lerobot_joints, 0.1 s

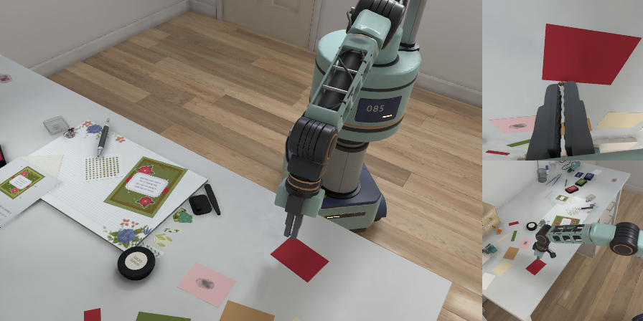R joints 29 71 -14 42 16 52 -6, 717 -452 35, 24 -16 -96, 55 84 0, 4. Torso joints 56. Camera 1307 -684 779, -75 15 -65, 17 99 4
{"j1.pos": 28.6, "j2.pos": 70.7, "j3.pos": -13.7, "j4.pos": 42.3, "j5.pos": 15.7, "j6.pos": 51.5, "j7.pos": -6.4, "grip.pos": 5, "t1.pos": 56.4}

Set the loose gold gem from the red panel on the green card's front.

{"j1.pos": 31.4, "j2.pos": 66.6, "j3.pos": -14.2, "j4.pos": 49.2, "j5.pos": 16.2, "j6.pos": 49.0, "j7.pos": -6.7, "grip.pos": 5, "t1.pos": 56.4}
